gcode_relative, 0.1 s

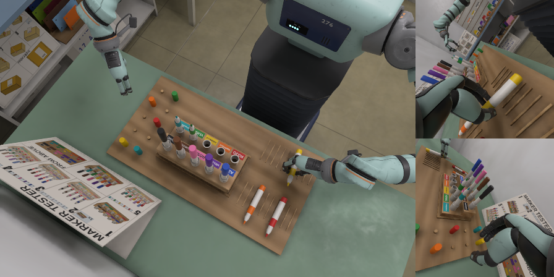R 514 -363 180, 0 0 -100, 69 72 0, 30, tips 13 18 105, 18 61 106, 4 61 105. L 442 166 57, 18 -13 -98, -11 98 -15, 14, tips 13 -27 104, 18 -53 105, 4 -54 105. Base. Camera 747 77 922, -28 -20 -94, -54 84 -2

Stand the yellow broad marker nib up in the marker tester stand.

T1 G91 G1 X0.0 Y0.0 Z0.0 A0.0 B0.0 C0.0 S30.4
T2 G91 G1 X2.7 Y-10.6 Z8.2 A0.8 B-3.8 C1.5 S0.4
